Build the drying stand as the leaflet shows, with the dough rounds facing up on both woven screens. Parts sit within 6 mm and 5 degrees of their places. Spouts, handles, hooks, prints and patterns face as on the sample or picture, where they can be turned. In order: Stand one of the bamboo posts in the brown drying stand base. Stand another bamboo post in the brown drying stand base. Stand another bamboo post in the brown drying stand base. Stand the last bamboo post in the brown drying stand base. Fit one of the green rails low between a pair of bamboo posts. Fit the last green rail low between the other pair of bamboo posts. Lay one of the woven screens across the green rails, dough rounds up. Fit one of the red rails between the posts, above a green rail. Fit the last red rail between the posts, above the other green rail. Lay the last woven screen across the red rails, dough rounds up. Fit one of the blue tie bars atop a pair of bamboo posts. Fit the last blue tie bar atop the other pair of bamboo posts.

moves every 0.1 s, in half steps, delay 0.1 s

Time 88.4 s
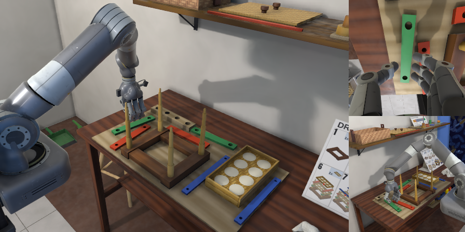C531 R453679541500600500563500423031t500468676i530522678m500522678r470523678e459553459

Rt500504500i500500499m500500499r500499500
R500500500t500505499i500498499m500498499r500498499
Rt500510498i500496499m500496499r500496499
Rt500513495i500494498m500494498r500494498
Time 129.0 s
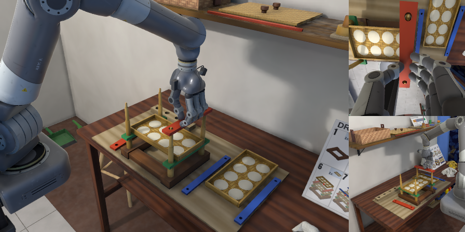C531 R513628459500600500572500431012t500481676i530517678m500517678r470516678e440521404

R500508500
R500510500
R500512500
hold
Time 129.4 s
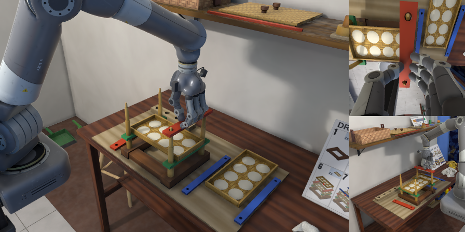C531 R513629459500600500572500431012t500481676i530517678m500517678r470516678e441521404

hold
hold
hold
R500524500
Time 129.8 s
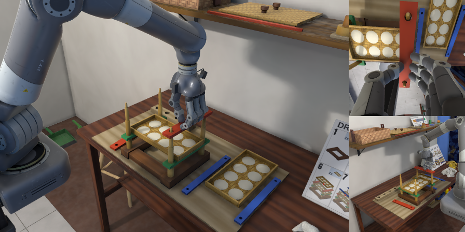C531 R513630459500600500572500431012t500481676i530517678m500517678r470516678e442521404

R498546501
R500552500
R500546500e521514494
R500532500e517512493
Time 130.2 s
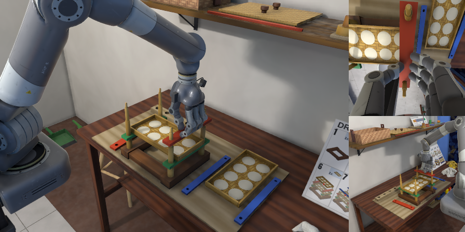C531 R513640459500600500572500431012t500481676i530517678m500517678r470516678e445523404

R500520500
R498510501
hold
hold
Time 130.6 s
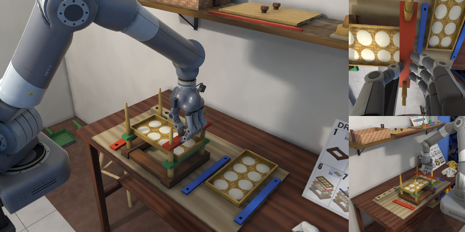C531 R513643459500600500572500431012t500481676i530517678m500517678r470517678e448525404

hold
Rt500511495i500495498m500495498r500495498
R499500498t500502498i500501499m500501499r500501499
Rt500495500i500505500m500505500r500505500
Rt500494500i500505500m500505500r500505500
R500500500t500493500m500505500r500505500
Rt500496500m500502500r500502500
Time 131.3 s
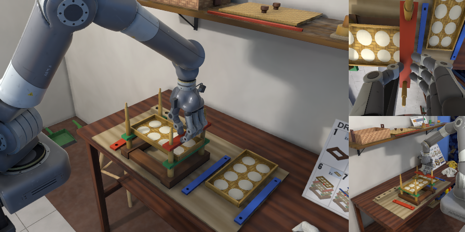C531 R513644459500600500572500431018t500479675i530520678m500520678r470520678e448525403

hold
hold
hold
R497482503t500501500
R494468510502500499500
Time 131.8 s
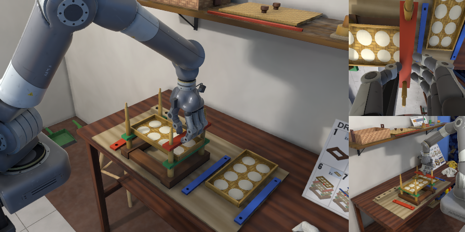C531 R513644459500600500572500431023t500475675i530522678m500522678r470522678e448525404

R482472524501500498500
R469484539503502497500
R456486560505504495500
R443484573504504493500t500495500i500505500m500505500r500505500e471484522
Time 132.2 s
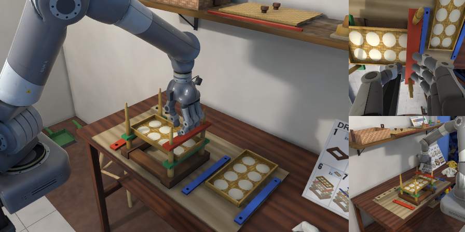C531 R509638464501600501572500430023t500476675i530522678m500522678r470522678e443522405

R437484581504504493500t500487500i500513500m500513500r500513500
R439486581507504494500t500486500i500514500m500514500r500514500
R439486581509504494500
R435488582507504494500t500494500
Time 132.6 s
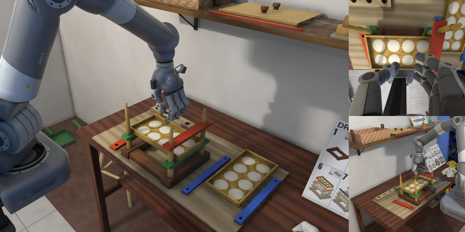C531 R496635482507600505569499428041t500467676i530532678m500532678r470532678e436519411

R432492578506504492500e478492527
R431500575508504492500
R426508570508504492500
R423514567508504492500
